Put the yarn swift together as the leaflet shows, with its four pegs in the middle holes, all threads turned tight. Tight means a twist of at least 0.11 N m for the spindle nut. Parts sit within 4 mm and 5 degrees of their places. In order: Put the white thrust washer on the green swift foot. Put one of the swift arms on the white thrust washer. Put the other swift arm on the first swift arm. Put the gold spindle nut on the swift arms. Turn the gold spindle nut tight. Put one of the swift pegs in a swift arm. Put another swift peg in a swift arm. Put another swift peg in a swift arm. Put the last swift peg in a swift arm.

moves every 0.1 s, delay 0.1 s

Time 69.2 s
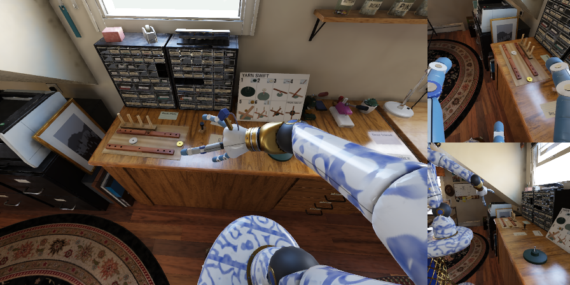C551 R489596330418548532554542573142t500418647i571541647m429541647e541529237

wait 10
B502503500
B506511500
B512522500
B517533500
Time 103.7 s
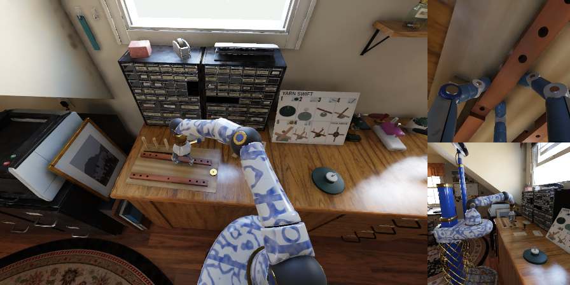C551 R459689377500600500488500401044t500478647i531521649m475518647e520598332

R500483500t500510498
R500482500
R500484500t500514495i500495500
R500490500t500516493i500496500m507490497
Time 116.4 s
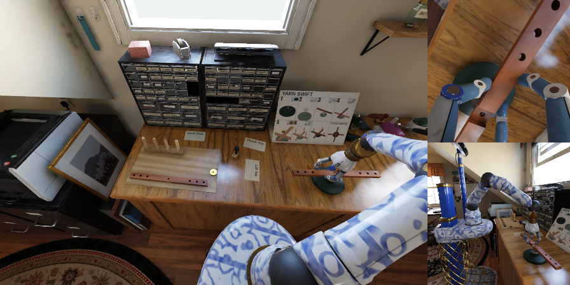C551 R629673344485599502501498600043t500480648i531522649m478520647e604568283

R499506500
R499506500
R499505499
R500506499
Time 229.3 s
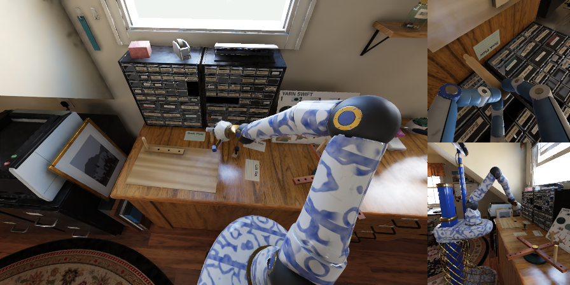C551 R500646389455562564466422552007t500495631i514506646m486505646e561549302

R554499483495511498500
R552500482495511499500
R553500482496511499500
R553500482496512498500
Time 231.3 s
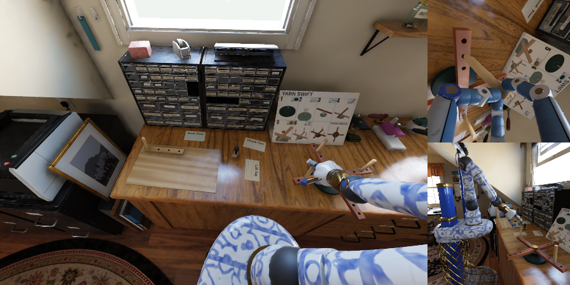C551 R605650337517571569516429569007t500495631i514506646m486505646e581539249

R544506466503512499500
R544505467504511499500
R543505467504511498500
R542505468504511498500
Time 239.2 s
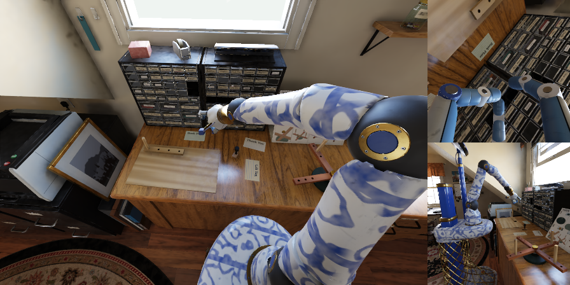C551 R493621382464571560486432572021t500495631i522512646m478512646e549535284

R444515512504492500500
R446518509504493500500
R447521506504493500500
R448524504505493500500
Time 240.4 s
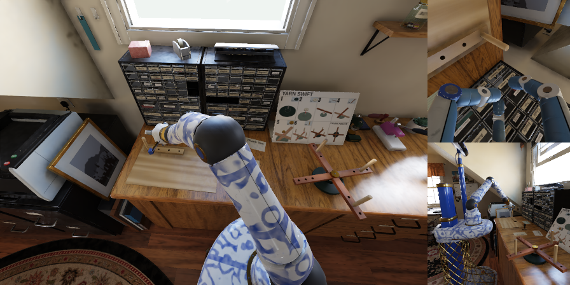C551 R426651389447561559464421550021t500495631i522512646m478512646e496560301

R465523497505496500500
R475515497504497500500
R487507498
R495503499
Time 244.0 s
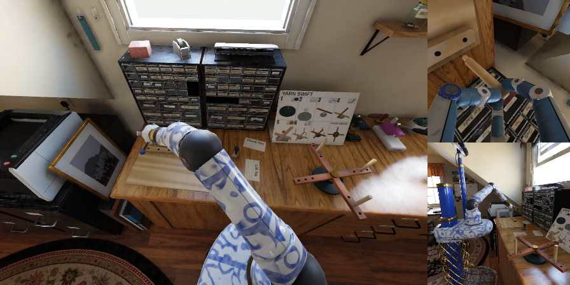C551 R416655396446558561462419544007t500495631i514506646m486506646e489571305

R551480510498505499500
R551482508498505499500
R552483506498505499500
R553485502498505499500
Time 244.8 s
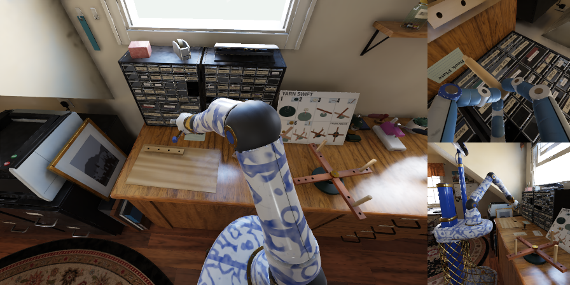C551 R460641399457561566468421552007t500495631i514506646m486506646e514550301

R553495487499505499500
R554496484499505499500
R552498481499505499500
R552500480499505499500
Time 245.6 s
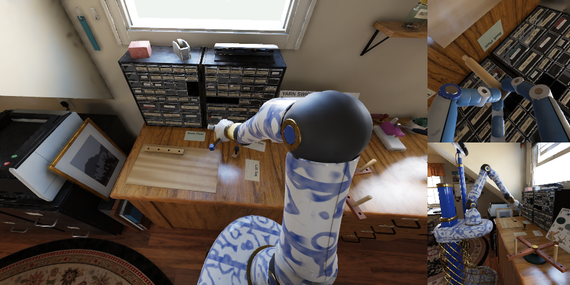C551 R504639384468563570474423558007t500495631i514506646m486506646e532537287

R551501479499505500500
R552500479499506500500
R552500479500506499500
R551500479500505499500
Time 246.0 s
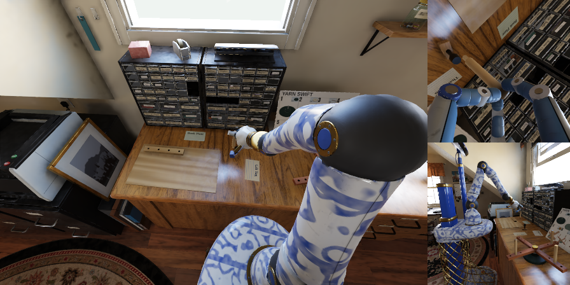C551 R526639375473564572479423561007t500495631i514505646m486506646e539533280

R551501479500505500500
R551500479500505500500
R551501479500505500500
R551502479500505500500
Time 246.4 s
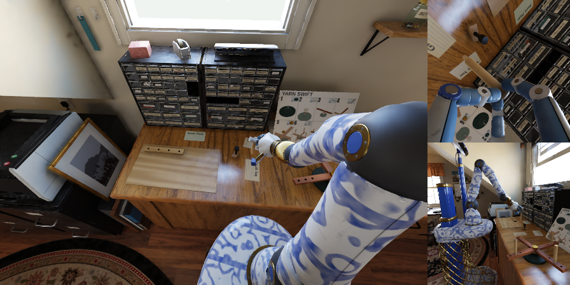C551 R547639365479564574483423562007t500495631i514505646m486506646e544532275

R550504479500505499500
R550506477500505499500e510503503
R549508476500506500500
R548510477500506500500
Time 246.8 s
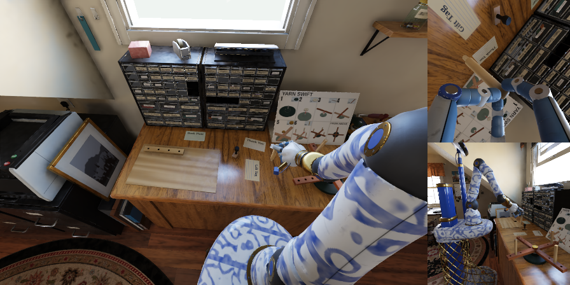C551 R569640355484564576487423562007t500495631i514505646m486506646e549532274

R548512476501506500500
R547515475501505499500
R546518475501505499500
R543519475501506500500
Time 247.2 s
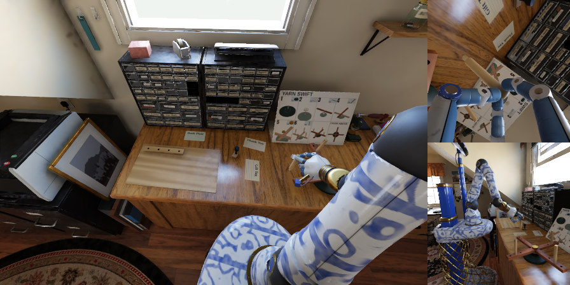C551 R589645344490563577492422562007t500495631i514505646m486506646e557535279

R539519476501506500500
R529516481501504500500
R520511487500503500500
R510506494
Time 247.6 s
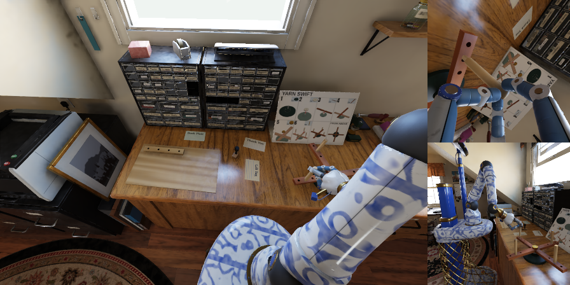C551 R604653334495562579497421562007t500495631i514505646m486506646e570542286

R503502498
R500500500
hold
hold
R499499502
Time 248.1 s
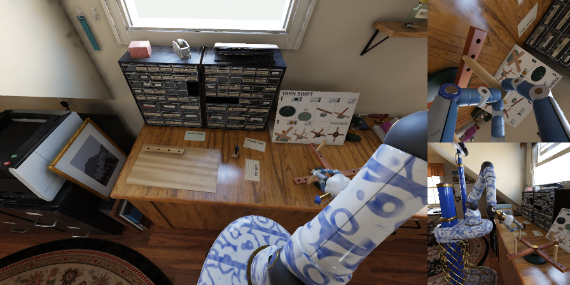C551 R607655333496562578497422562007t500495631i514505646m486506646e572543287

R499499504
R499499504
R499499504
R499499504
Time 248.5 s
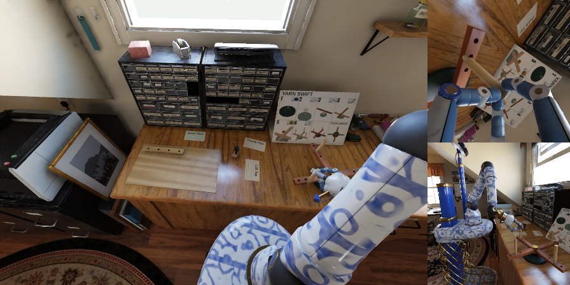C551 R607655334496562578498422562007t500495631i514505646m486506646e571543287

R498499505
R498499505
R499499504
R499499504
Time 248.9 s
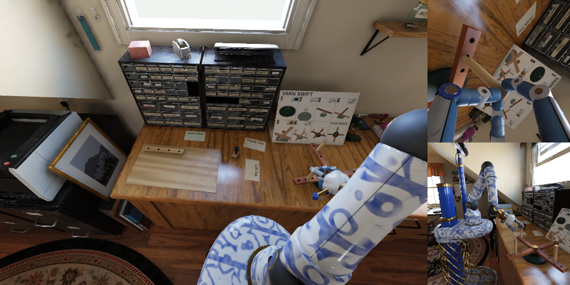C551 R606654336496562578497422562007t500495631i514505646m486506646e570543287

R499499504
R500501504
R501504503
R501505502
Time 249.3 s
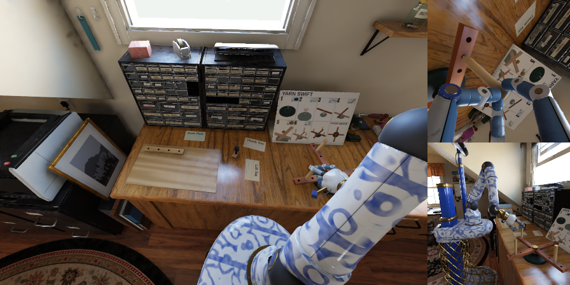C551 R606655338496562578497422562007t500495631i514505646m486506646e570543288

R501505501
R500505500
R500506499
R500506499
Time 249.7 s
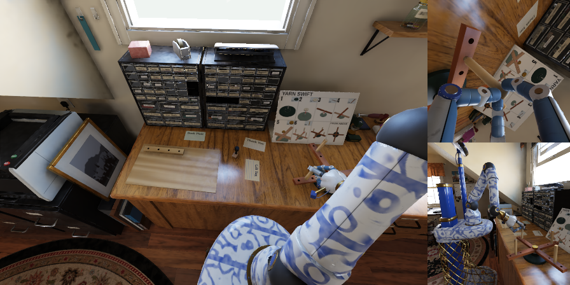C551 R606657338496562578497422562007t500495631i514505646m486506646e571545289

R500505500
R500504500
hold
hold
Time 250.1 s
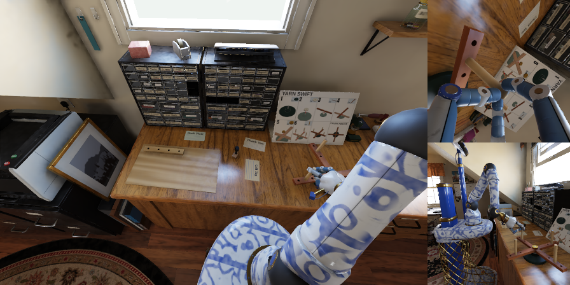C551 R606659338496562578497421562007t500495631i514506646m486506646e573546291

hold
Ri504502499m496502499
hold
Ri504502499m496502499
Ri505503500m496503500
Ri505505501m495504501
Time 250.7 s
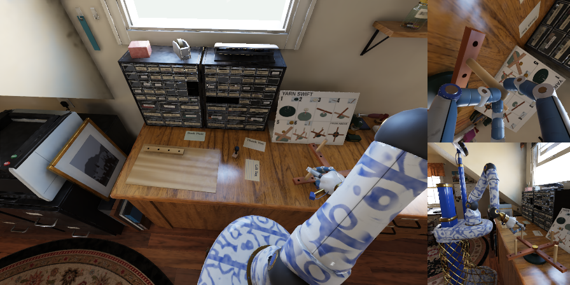C551 R606659338496562578497422562012t500495631i517507645m483507645e573546291

Ri504504502m496504501
Rm498503501
hold
Ri500501500
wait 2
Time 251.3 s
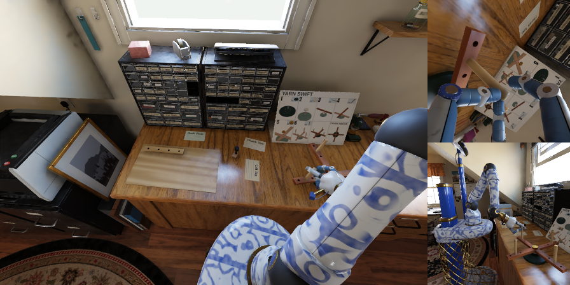C551 R606659338496562578497422562020t500495631i522512647m478512646e573546291

R501493493t500459515i520512500m480512500
R502485487
R504473485t500464511
R507465487
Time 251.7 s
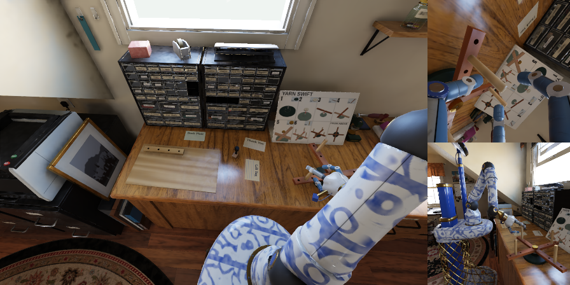C551 R607655334497562578497422562068t500460646i537521647m463521647e572544288

R509456489
R511451490500499500500
R511449491
R511453491
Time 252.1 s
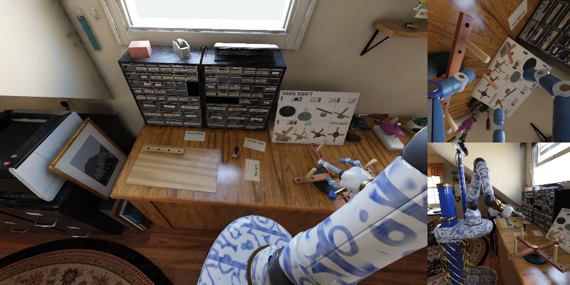C551 R611636330497562579497421562080t500452647i542524647m459524646e563535274

R509463493
R506474495
R503487498
hold
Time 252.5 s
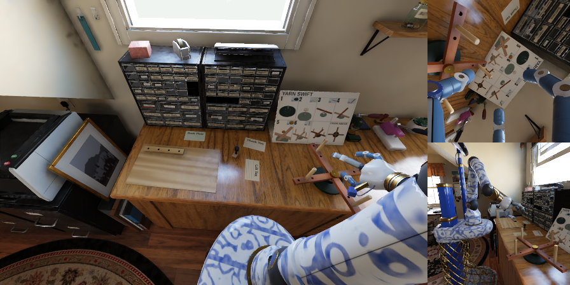C551 R614622327497562579497421562080t500452647i542524647m459524646e555531264

hold
hold
hold
hold
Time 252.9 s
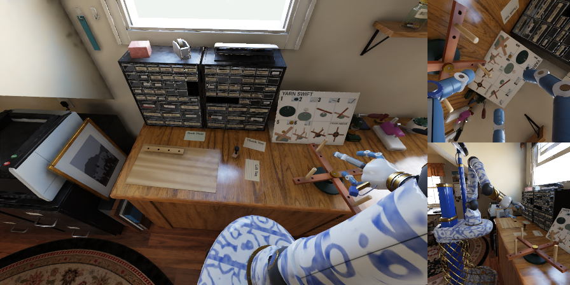C551 R614621327497562579497421562080t500452647i542524647m459524646e555530263

hold
hold
hold
hold
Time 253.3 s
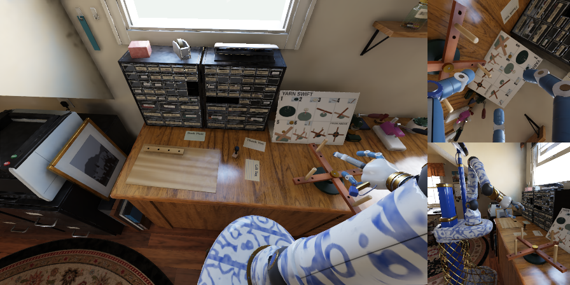C551 R614621327497562579497421562080t500452647i542524647m459524646e555531263

done
